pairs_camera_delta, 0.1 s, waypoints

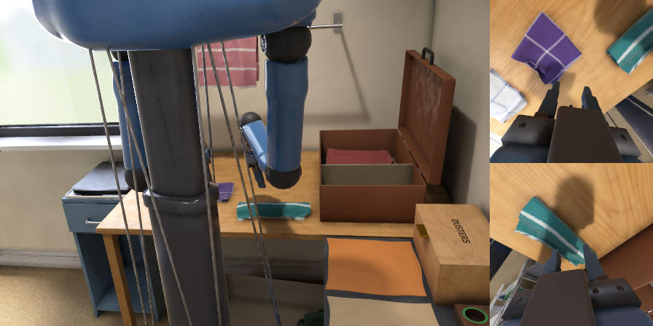R 77 65 1509, 26 90 34, 65 -42 63, 45. L -145 57 1572, 21 87 45, 43 33 -84, 45. Base. Camera 1516, -8 -92 -38

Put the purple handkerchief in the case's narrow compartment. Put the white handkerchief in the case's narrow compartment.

R: position x=-13 y=-4 z=+16 rotation rx=+1.5 ry=+6.3 rz=+4.2 | L: position x=-39 y=-7 z=+27 rotation rx=-1.8 ry=-7.7 rz=-2.3 | base forward=+0 left=+0 turn_left=+0.0
